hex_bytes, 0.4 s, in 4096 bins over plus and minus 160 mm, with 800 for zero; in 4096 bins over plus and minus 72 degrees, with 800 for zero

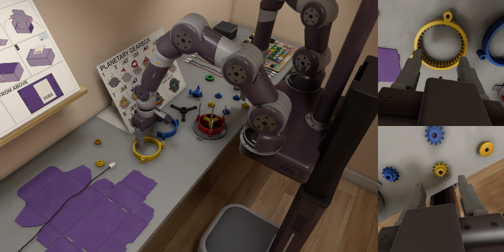R 334 878 1190, 1 100 -1, 82 0 57, 56. L -94 870 881, 0 100 1, 63 -1 78, 60. Base. Camera 948, 5 67 74, 100 -7 0

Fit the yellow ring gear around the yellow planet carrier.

80080080080080080067D7F68069948087FB800540800800800
